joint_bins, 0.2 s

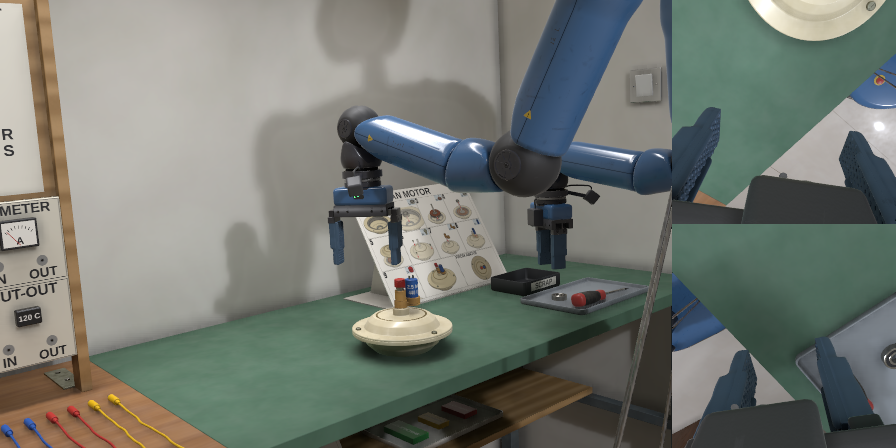R joints 23 -12 111 1 -99 -67, 338 -322 128, 0 1 -100, 69 -72 -1, 48. L joints -13 19 88 0 -108 -66, 536 110 211, 0 1 -100, -98 -19 0, 94. Torso joints 838. Base. Camera -78 1168 438, 53 -84 -14, -85 -53 -6

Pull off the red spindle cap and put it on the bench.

166 133 119 129 132 68 130 110 141 106 128 138 108 255 128 128 128 128
